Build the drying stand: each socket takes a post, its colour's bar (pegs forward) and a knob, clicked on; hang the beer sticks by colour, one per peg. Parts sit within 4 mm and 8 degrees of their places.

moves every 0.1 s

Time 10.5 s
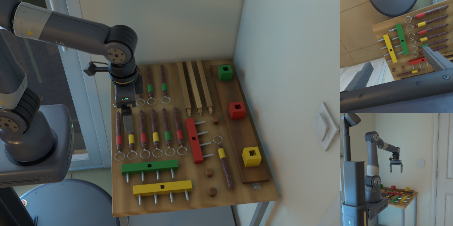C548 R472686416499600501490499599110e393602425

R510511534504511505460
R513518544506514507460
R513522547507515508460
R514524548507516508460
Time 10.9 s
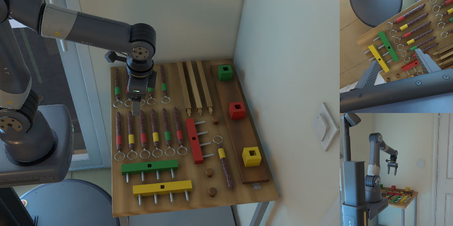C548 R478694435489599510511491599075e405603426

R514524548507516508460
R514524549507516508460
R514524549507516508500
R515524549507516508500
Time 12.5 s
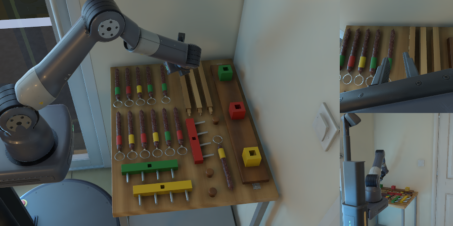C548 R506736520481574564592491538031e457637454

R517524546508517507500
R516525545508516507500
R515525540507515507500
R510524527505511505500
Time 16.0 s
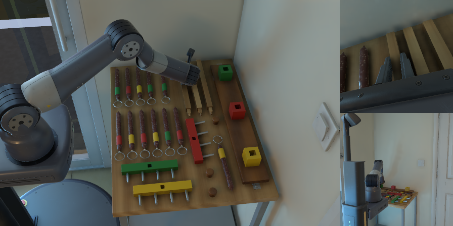C548 R513763541490565575599501511019e467664467

R505474487496495494500
R510473477493492491500
R513482470491490489500
R516486465491490488500
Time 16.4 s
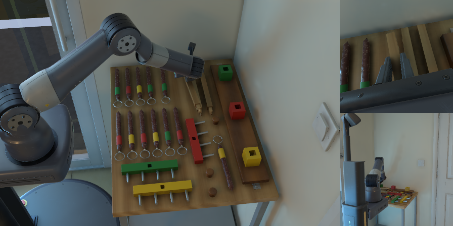C548 R517754532491573568597491523019e465656463

R516488464491490488500
R516489464490489488500
R516490464490489488500
R516490464491489488500
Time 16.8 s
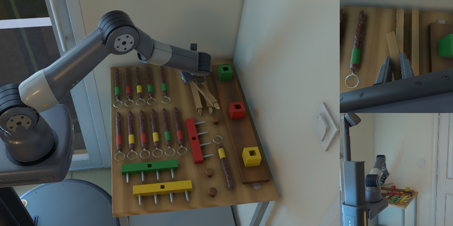C548 R524750516495583556589478540019e465650457

R516490464491490488500
R517490465490490488500
R517490464490490488500
R517491464491490489500
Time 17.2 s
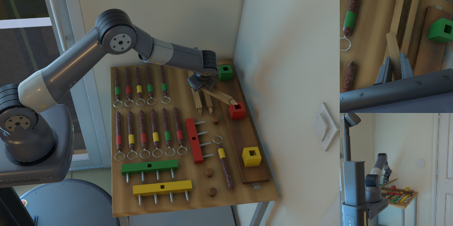C548 R532746501503590544576470557019e464645451

R517490464491489488500
R517490464490489488500
R517490464490490488500
R518490464491490488500
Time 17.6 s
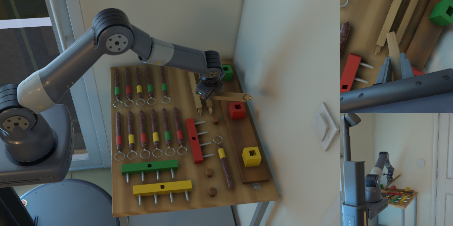C548 R539742485513594532560467573019e463641446

R518490464491490488500
R518490464490489488500
R517489465490489488500
R517489465491490488500
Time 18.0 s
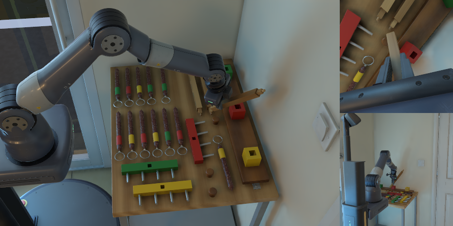C548 R547738470525594521541470586019e462638441

R518489465491490488500
R518489465491490488500
R518489465490490487500
R517489466491490488500
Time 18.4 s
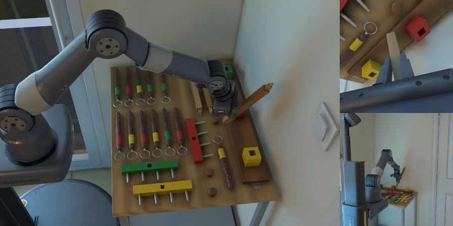C548 R556734455539591514522476595019e461636436

R518489465491489488500
R518490464491489488500
R518490465490490488500
R518491465490490488500
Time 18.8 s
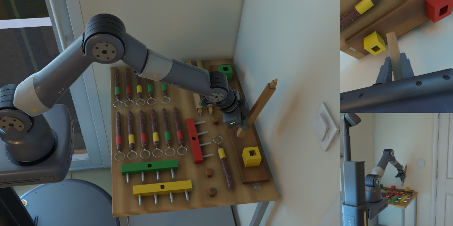C548 R564730439553584509503488599019e461635430

R517494467491490488500
R513503475494492490500
R508509484496495493500
R503507492
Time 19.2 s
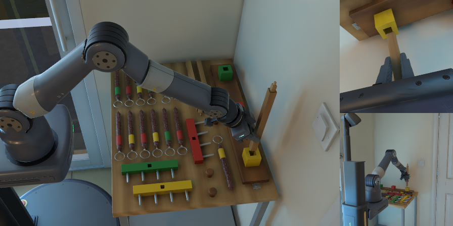C548 R570731429564577508489499599019e463637424

R499502498499499499500
R499499500
hold
hold
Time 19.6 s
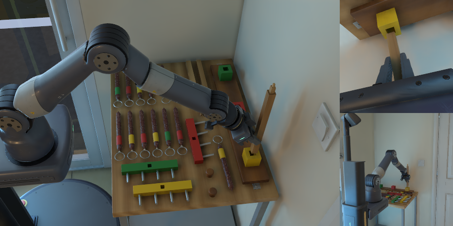C548 R570732428564576508489500599019e463638424

R498502500
R497505500
R498506500
R501505500
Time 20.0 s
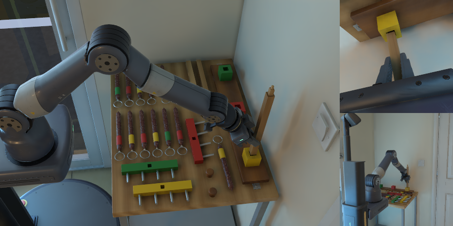C548 R570734428564576508489500599019e464638424

R501504500
R499504500
hold
hold
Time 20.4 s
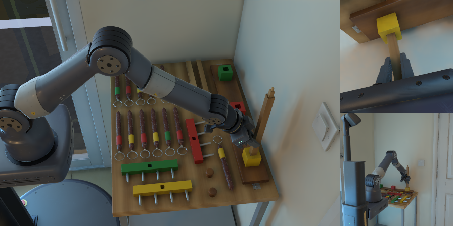C548 R570736428564577508489500599019e465640424

hold
R499507499
R499515499
R499518500
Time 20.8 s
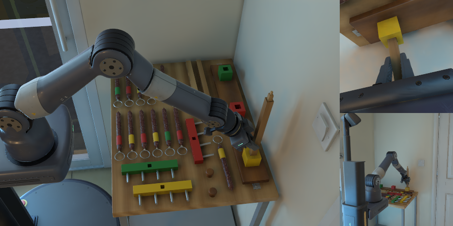C548 R570740428564577508489500599019e466641424

R499517500
R499513500
R499509500500501500512
hold
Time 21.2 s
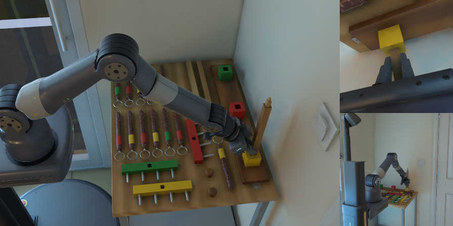C548 R570746428564577507489500599024e468645424

hold
R499499499
hold
hold
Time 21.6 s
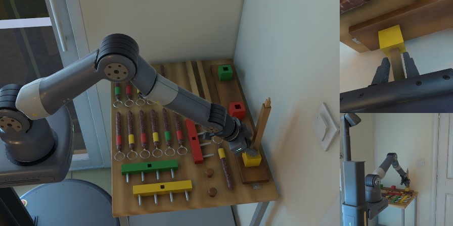C548 R570746428564577507489500599031e469645424

hold
hold
hold
hold
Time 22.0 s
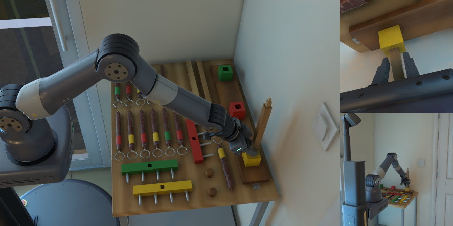C548 R570746428564577507489500599031e469645424

hold
hold
R489487499502501502500
R478476499504504505500
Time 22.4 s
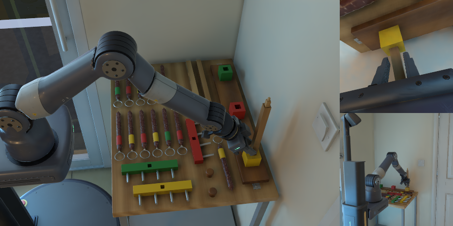C548 R567742428563578508491497600031e467643424

R472472503507507508500
R471477510508509511500
R474484520509510512500
R477491529509511513500
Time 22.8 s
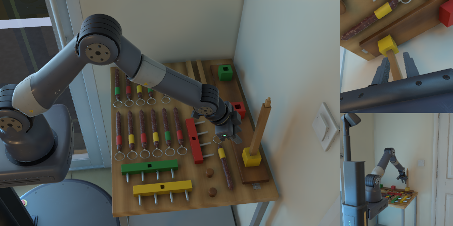C548 R555734434550586510507485599031e459632426

R480497534509511513500
R482501536509510512500
R484503537510510512500
R485504537510511512500
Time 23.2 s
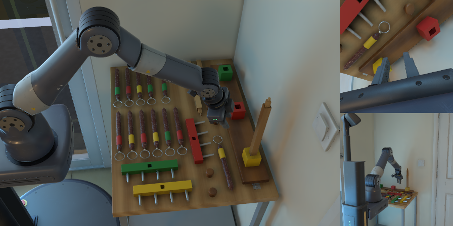C548 R548734450536592515526474593031e458632432

R486504537509511512500
R486505538509510512500
R487505538510510512500
R488504538510510511500
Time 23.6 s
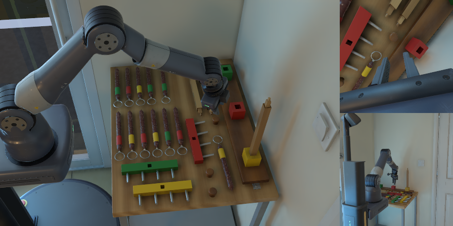C548 R543737467522595524546469583031e460635438

R487505537509510511500
R487505538509510512500
R488505538510510512500
R488504539510510512500
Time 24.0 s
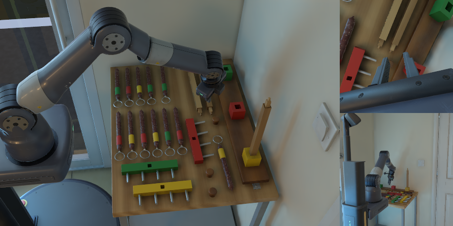C548 R538739485509593535564468570031e462639444

R487504538509510512500
R488504537509511512500
R488505538510511512500
R488504539510510512500
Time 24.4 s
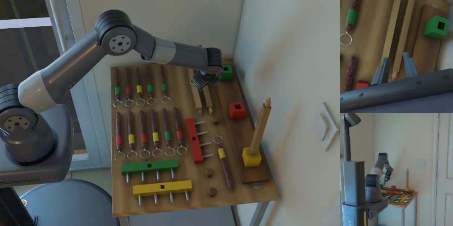C548 R533742502499589546580473554031e465645450

R489504539510510511500
R489504538510511511500
R489504537510511512500
R489504538509510512500
